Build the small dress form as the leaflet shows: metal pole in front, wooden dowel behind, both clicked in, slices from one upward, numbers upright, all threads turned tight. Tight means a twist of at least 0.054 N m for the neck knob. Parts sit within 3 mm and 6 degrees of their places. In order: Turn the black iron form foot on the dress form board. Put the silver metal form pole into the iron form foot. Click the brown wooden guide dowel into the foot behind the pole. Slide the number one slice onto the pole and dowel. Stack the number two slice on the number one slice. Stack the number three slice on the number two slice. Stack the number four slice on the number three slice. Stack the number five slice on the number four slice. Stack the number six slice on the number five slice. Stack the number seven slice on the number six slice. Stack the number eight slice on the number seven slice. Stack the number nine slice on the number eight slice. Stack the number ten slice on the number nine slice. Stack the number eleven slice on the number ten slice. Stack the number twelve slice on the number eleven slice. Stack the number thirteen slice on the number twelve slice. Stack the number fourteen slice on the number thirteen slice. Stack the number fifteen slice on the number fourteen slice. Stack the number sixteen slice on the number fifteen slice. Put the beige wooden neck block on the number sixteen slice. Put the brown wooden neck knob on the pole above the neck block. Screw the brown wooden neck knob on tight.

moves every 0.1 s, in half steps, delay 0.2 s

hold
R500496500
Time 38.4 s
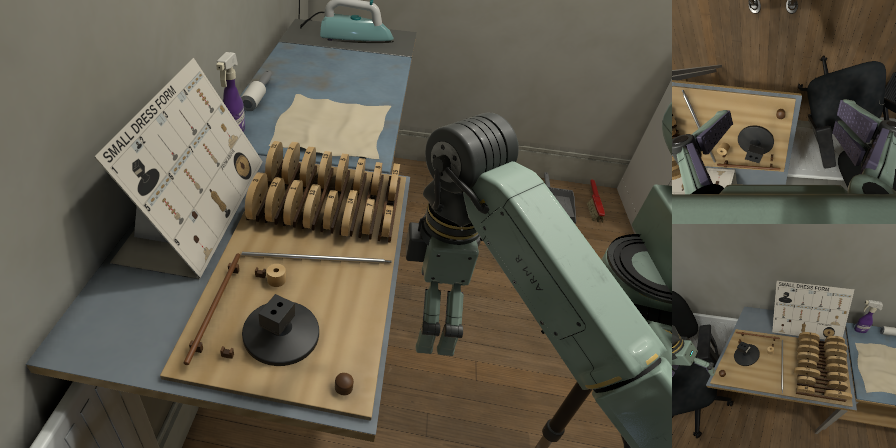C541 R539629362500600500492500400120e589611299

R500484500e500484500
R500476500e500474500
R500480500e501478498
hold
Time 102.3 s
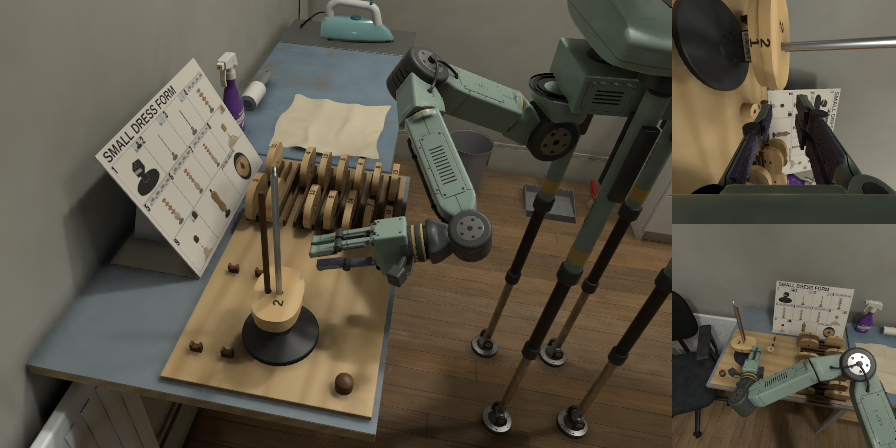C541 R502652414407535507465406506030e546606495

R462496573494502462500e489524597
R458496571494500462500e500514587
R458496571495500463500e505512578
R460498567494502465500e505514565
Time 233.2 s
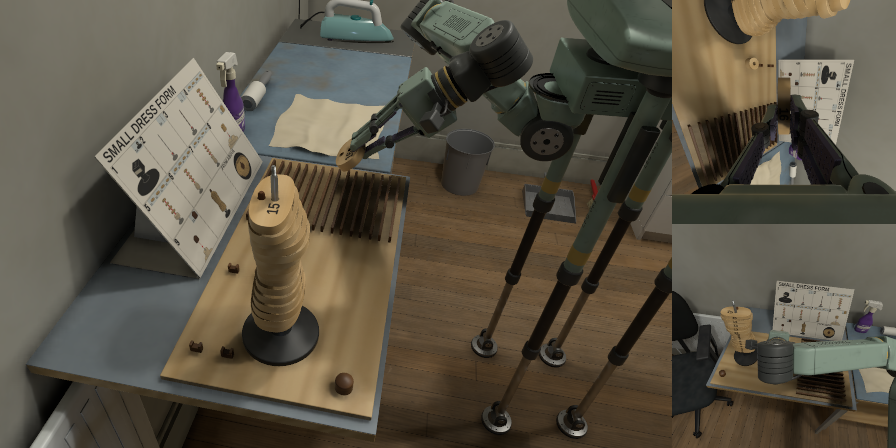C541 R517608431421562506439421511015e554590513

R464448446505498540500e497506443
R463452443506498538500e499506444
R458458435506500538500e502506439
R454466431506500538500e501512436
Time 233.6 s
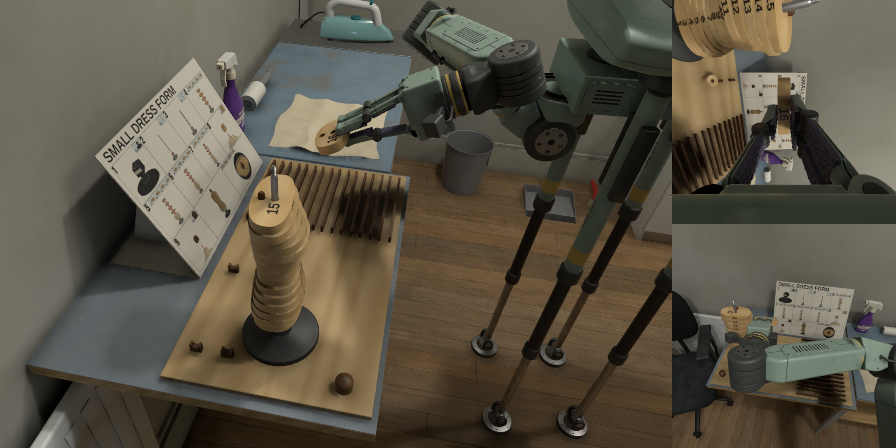C541 R510596419407537508463407506015e554591500

R449474423506498538500e494530433
R449486423506498535500e494536433
R456502435504498525500
R466514447503498515500
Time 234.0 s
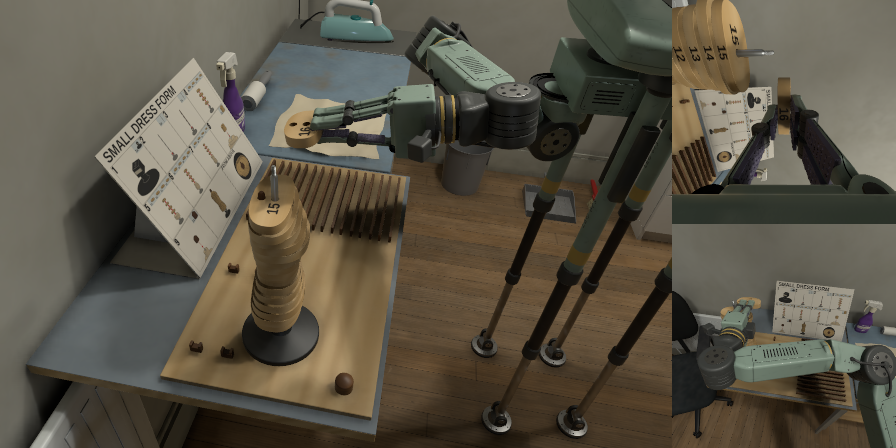C541 R500589403401511510490401502015e554596485

R474520460
R483522472501498503500
R490514485
R496506495
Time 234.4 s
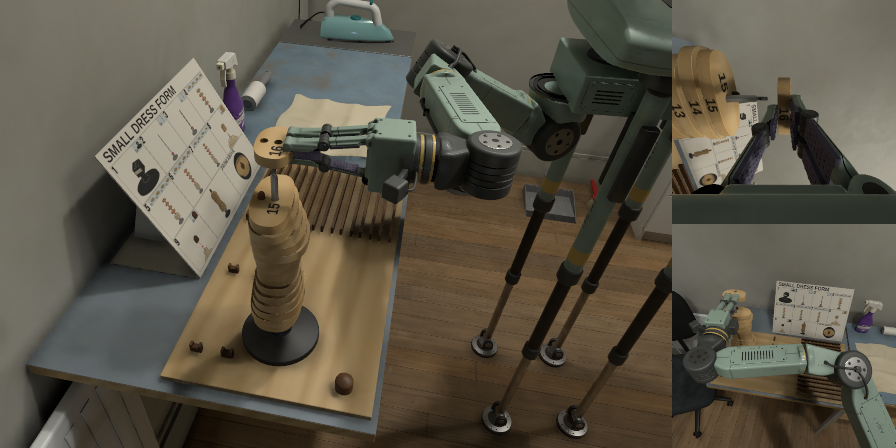C541 R493591393400500509500400501015e554600476

hold
hold
R500508500499500497500
R500514500499498497500
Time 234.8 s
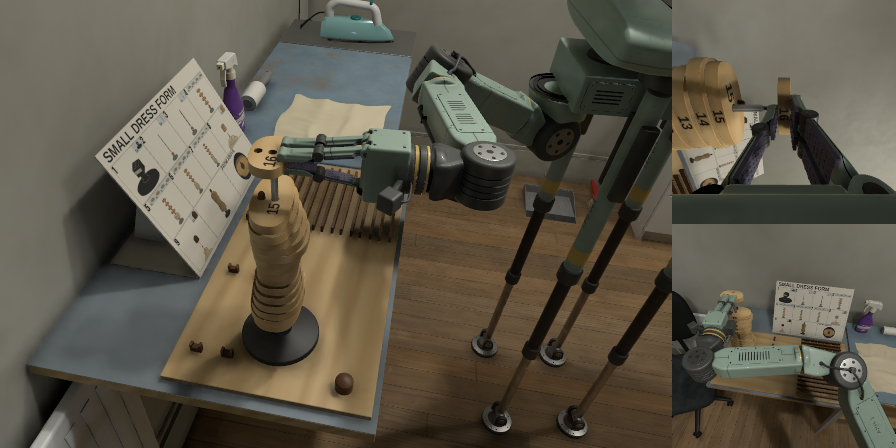C541 R492592391400500509500400500015e554601476

R500520500
R499526502
R499532502501500498500
R500532500
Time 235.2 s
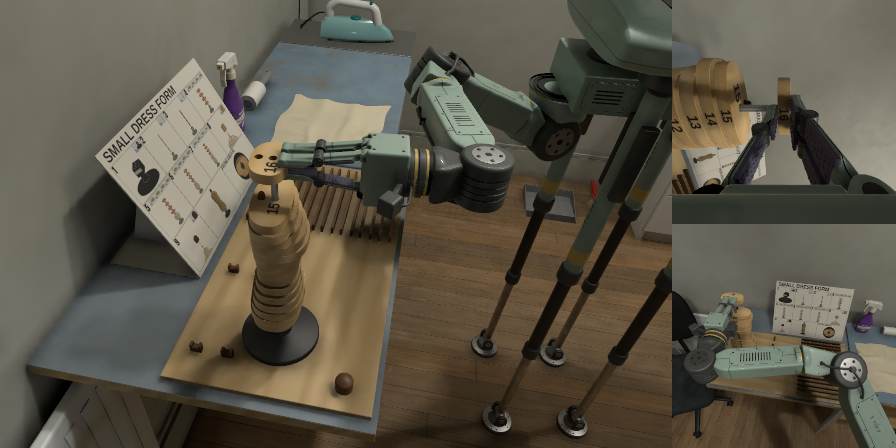C541 R492596391400501508499400501015e553602477

R500530500
R500524500500500500510
R499512502500500500505
R499502502
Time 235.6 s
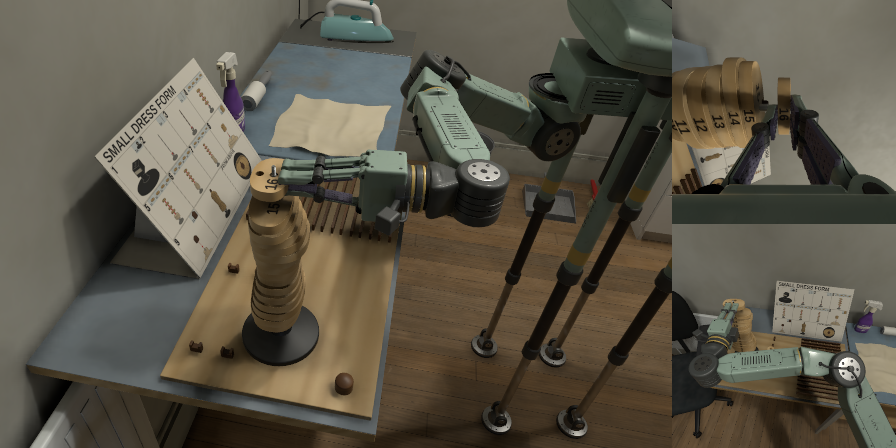C541 R492602391400502508498400500015e551605477

R500500500
hold
hold
R516500500
R533500498
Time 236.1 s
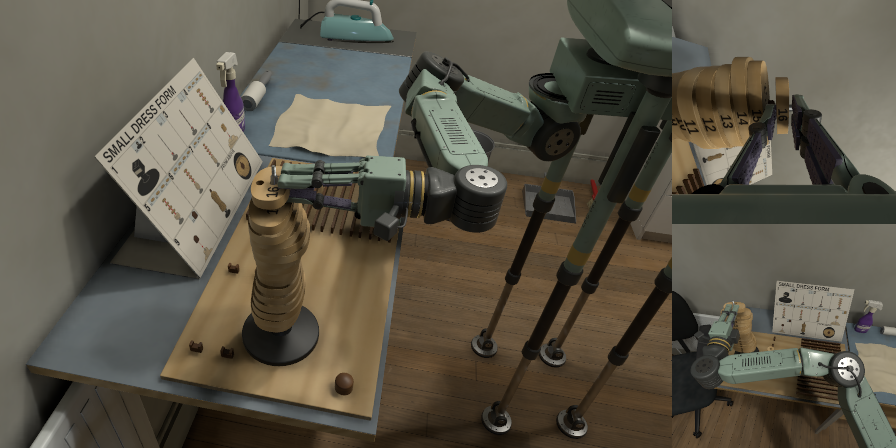C541 R492603392400502508498400501020e551605477

R549498495
R555500496498502499534
R550506505492502498500
R540516515482500495500
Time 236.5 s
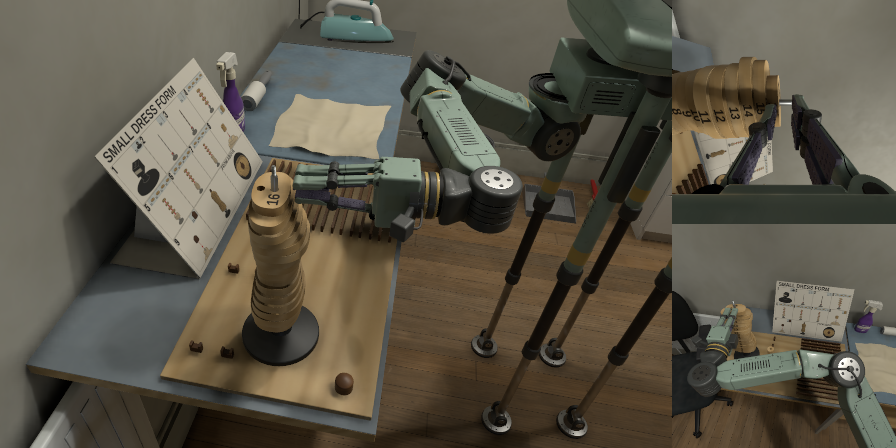C541 R502603391400502508498400501020e553603476

R527528526474500493500
R517536532469502490500
R510540535466504488500e483516527
R507544536463504489500e485510531
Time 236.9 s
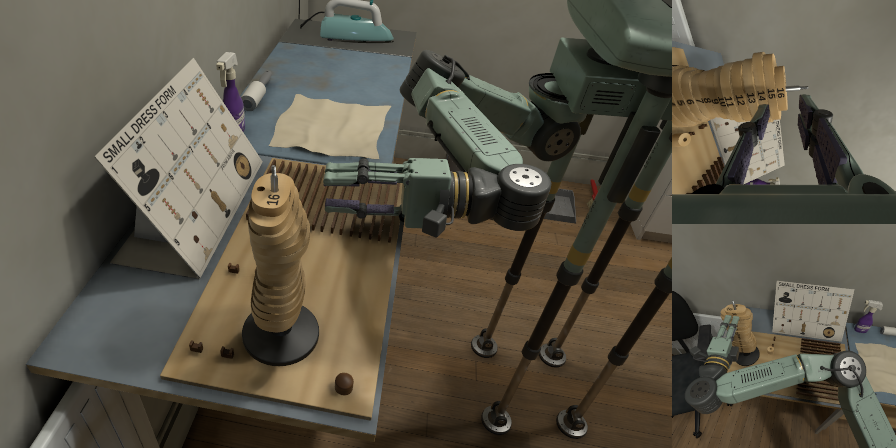C541 R508607395400507507494401516046e550606480

R506544535465504489500e489504533
R503546536466506488500e488506534
R499546534467506489500e489506533
R496548532467506489500e486514533
